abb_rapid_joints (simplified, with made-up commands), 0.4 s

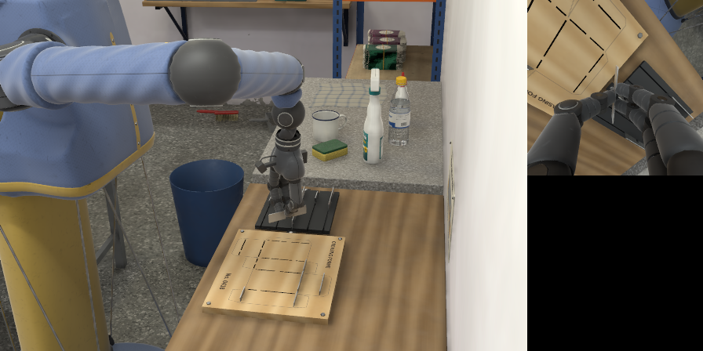R joints 102 19 -109 118 -67 6 51, 588 46 77, -6 7 -100, -73 68 9, 0, tips 0 -10 175, 15 9 177, -15 8 177. Torso joints 712. Base. Camera 1135 -1424 936, -34 83 -44, 93 36 -4
MoveAbsJ [102.1,19.0,-109.0,118.0,-67.1,6.0,51.0], v10, fine, tool0;
g_MoveTo 0.0;
Set_thumb [0.0,-9.7,175.2];
Set_index [15.2,8.8,177.1];
Set_middle [-15.2,8.2,177.5];
Set_torso [711.8];
Set_base [0.0,0.0,0.0];

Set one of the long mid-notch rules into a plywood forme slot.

MoveAbsJ [101.0,24.3,-108.5,119.8,-67.3,2.6,75.7], v150, fine, tool0;
g_MoveTo 0.5;
Set_thumb [0.0,13.5,162.8];
Set_index [15.2,-9.2,168.1];
Set_middle [-15.2,-10.8,168.4];
